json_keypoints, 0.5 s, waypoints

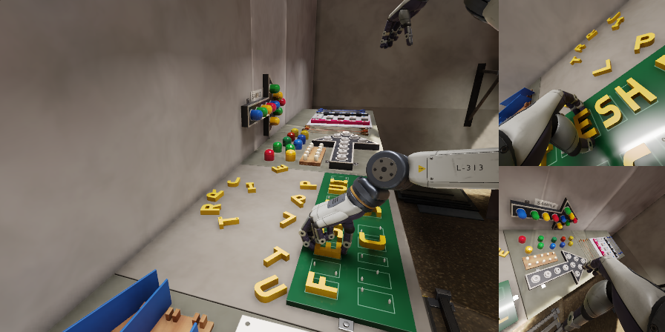R 516 57 461, 0 0 -100, 100 0 0, 96, tips 15 -12 123, 21 106 124, 4 106 125, -13 107 122, -28 104 102. L 124 496 27, 1 -1 -100, -56 -83 1, 50, tips 15 -12 125, 23 -77 125, 6 -77 125, -10 -43 56, -22 -42 51. Base. Camera -345 784 413, 91 -22 -34, -25 -97 -3
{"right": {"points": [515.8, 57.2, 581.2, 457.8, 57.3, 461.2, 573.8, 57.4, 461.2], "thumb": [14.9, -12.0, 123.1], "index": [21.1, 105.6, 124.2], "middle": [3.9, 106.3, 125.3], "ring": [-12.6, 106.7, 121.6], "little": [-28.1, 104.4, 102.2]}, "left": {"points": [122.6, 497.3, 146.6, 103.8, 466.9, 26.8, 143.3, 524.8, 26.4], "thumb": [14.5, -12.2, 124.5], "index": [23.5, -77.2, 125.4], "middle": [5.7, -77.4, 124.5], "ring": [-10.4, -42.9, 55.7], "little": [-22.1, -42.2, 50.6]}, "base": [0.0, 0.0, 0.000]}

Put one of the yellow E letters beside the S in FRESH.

{"right": {"points": [516.5, 59.3, 580.7, 458.5, 59.3, 460.7, 574.5, 59.4, 460.7]}, "left": {"points": [122.5, 497.4, 141.1, 101.6, 463.6, 21.4, 144.7, 527.8, 20.8], "thumb": [14.4, -7.6, 124.3], "index": [23.6, -82.2, 125.3], "middle": [5.8, -81.6, 124.5], "ring": [-10.1, -42.3, 55.8], "little": [-21.7, -42.1, 50.5]}, "base": [0.3, -0.2, 0.000]}
